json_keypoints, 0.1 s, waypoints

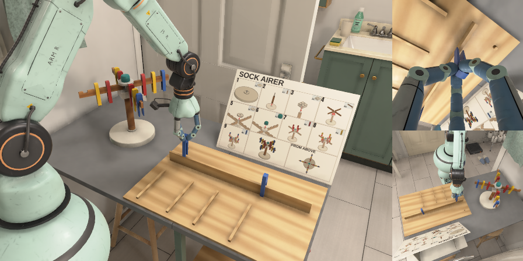R 344 -299 957, 0 0 -100, 93 -38 0, 6, tips 0 -9 145, 12 4 146, -11 4 146. Base. Camera -498 -434 1540, 83 10 -55, 12 -99 0
{"arm": {"points": [344.5, -299.3, 1076.6, 332.1, -294.3, 956.6, 356.2, -304.1, 956.6], "thumb": [0.0, -8.8, 144.6], "index": [11.8, 4.1, 145.5], "middle": [-11.0, 4.1, 145.8]}, "base": [0.0, 0.0, 0.000]}

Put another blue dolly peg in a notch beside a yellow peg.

{"arm": {"points": [347.8, -281.9, 1178.0, 339.1, -280.1, 1057.9, 358.9, -283.4, 1058.1], "thumb": [0.0, -2.5, 141.4], "index": [-1.7, -0.1, 138.5], "middle": [2.9, -0.2, 138.7]}, "base": [-0.4, -0.3, 0.000]}
